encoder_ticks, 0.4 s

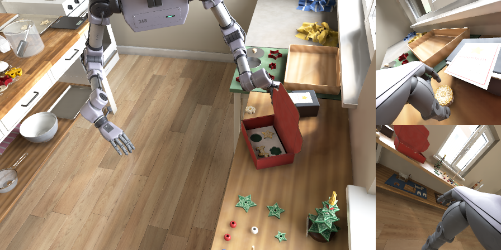R joints -21 23 111 57 -48 -48, 373 -262 44, 19 18 -97, 72 64 26, 96, tips 15 -12 123, 26 105 124, 5 106 125, -16 106 122, -40 102 103. L joints -19 25 98 -6 -101 145, 238 526 30, 15 14 -98, 74 -68 2, 41, tips 15 -8 124, 24 -85 126, 5 -44 74, -11 -40 66, -27 -38 59. Torso joints 520. Base. Camera 1420 -11 1138, -71 4 -70, 16 98 -10
1814,2308,3313,2700,1500,1504,96,15,-12,123,26,105,124,5,106,125,-16,106,122,-40,102,103,1837,2332,3159,1974,901,3697,41,15,-8,124,24,-85,126,5,-44,74,-11,-40,66,-27,-38,59,520,0,0,2048

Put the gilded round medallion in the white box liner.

1814,2308,3313,2701,1500,1504,96,15,-12,123,26,105,124,5,106,125,-16,106,122,-40,102,103,1844,2319,3129,1961,926,3696,40,15,-8,124,24,-84,126,5,-44,73,-11,-40,65,-27,-38,59,520,0,0,2048
